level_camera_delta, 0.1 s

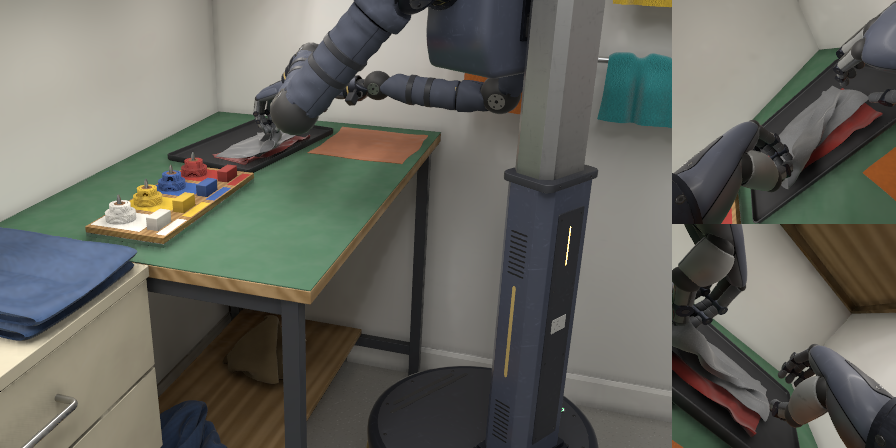R -87 509 2035, -58 76 31, -72 -65 24, 33, tips 15 23 125, 21 70 125, 4 71 126, -12 71 122, -27 73 109. L -149 515 1882, -8 100 5, 83 10 -56, 0, tips 15 -43 122, 21 -57 125, 4 -55 124, -13 -53 122, -28 -54 109. Base. Camera 596, 0 38 93, 100 0 0

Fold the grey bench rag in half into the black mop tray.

R500500500500500500501t500500500i500500500m500500500r500500500l500500500 L485504496502497503500t501493497i499506498m500501499r500500500l501500500 B500500500
